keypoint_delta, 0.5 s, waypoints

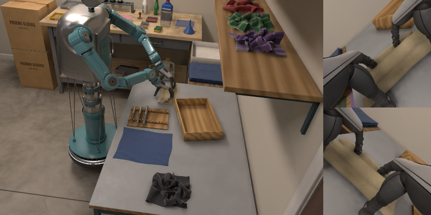R 84 1138 1685, 0 99 14, 100 0 1, 96, tips 15 -12 123, 21 106 124, 4 107 126. L 100 1138 1805, -4 99 -14, -96 0 26, 96, tips 15 12 123, 21 -106 124, 4 -106 125. Base. Camera 1960, 4 59 80, 100 -6 0

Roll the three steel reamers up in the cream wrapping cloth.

R498502500t500500500i500500500m500500500 L499502500t501500500i500499500m500500500 B500500500
